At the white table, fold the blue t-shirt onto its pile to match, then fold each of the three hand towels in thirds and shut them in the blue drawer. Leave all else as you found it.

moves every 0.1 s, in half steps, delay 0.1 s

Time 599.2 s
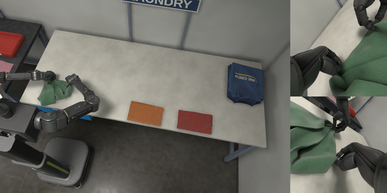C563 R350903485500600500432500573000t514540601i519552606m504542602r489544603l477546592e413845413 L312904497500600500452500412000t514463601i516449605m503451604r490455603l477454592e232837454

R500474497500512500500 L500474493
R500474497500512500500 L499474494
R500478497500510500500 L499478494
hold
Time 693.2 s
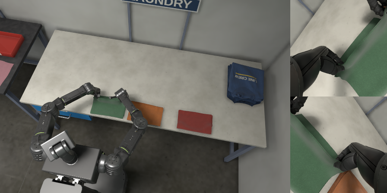C563 R458897443500595469501531595001t512532604i514547605m504545605r489540602l477542592e493836368 L409897452490595471466469411000t514469605i519456606m503458604r489462603l476460592e348839396

R504536515 L502536511496500502500
R503538512 L502538511
R503536510 L502536511
R502526507 L500526507
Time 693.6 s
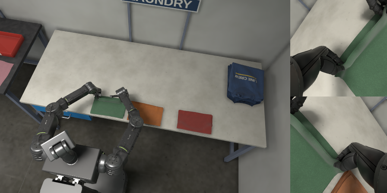C563 R458903446499594466501534594001t512532604i514547605m504545605r489540602l477542592e487838371 L410903455488594468467466412000t514469605i519456606m503458604r489462603l476460592e354841395

hold
hold
hold
hold
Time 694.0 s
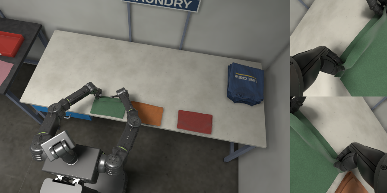C563 R458907448500594466501534594001t512532604i514547605m504545605r489540602l477542592e484839371 L410906456488594468467466412000t514469605i519456606m503458604r489462603l476460592e356842395

R499500502t505529485 L502500501t502469485i497518492
R501500506t504522490i502487495m500495497r500502500l500502500 L504500505t501476489i497513494m501503498r500498500l500498500
R501498508t502505497i503498498m500503499r500507500l499508500 L504498508t500492496i499501498m501495500r500495499l498488501
R501494508t501499500i502500500m500503500r500509500l500506500 L504496508t499498499i500499499m501496501r500492500l501494500
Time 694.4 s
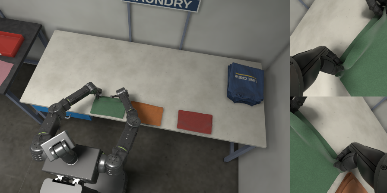C563 R459907449500594466501534594002t512532604i515548605m503546605r489541602l477543592e483839372 L410907457488594468467466412000t513469605i517455606m503458604r489461602l476459592e357842395

R498492509t500492500i502507500m500509500r500512500l500510500 L502492507t499505500i500493499m500491501r500489500l501490500
R498492509500500500500t500495501i502504501m500505501r500506500l500505500 L502492507t499503500i500497499m500494501r500493500l500495499
R501490508t500491500i501508500m500507500r500508500l500509500 L504490508t499509500i500492499m500490501r500492500l499492500
R500490510t500497500i500502500m500502500r500502500l500504500 L504488511t500503500i500498500m500497500r500496500l500496500
